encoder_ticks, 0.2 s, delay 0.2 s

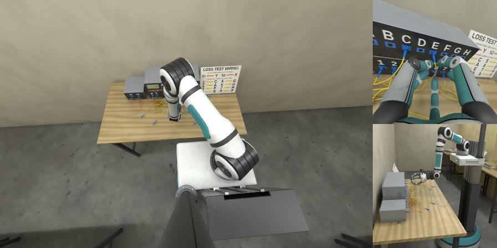R joints -34 62 113 -132 72 -58, 632 177 158, 94 -21 -26, -33 -76 -56, 48, tips 0 -19 147, 21 -7 147, 23 31 147, -23 31 146, -21 -7 146. Torso joints 867. Base. Camera 3 184 950, 41 -3 -91, -8 -100 0
1657,2757,3329,549,2863,1383,48,0,-19,147,21,-7,147,23,31,147,-23,31,146,-21,-7,146,867,0,0,2048

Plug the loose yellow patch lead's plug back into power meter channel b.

1640,2679,3419,557,2798,1542,48,0,-18,147,21,-7,147,23,31,147,-23,31,147,-21,-7,147,867,0,0,2048
